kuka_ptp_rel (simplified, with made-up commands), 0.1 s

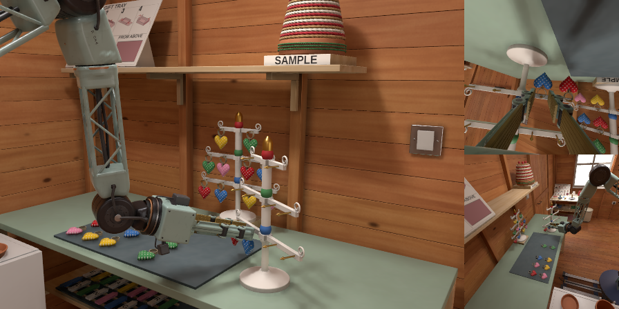R joints -1 54 121 29 -69 -3, 957 -142 124, 85 -45 -29, 46 89 -1, 36. Torso joints 157. Base. Camera 81 -736 510, 80 57 -17, 58 -81 1

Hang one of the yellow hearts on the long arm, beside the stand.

PTP_REL {A1 -0.23, A2 -0.16, A3 0.47, A4 0.16, A5 -0.31, A6 0.14}
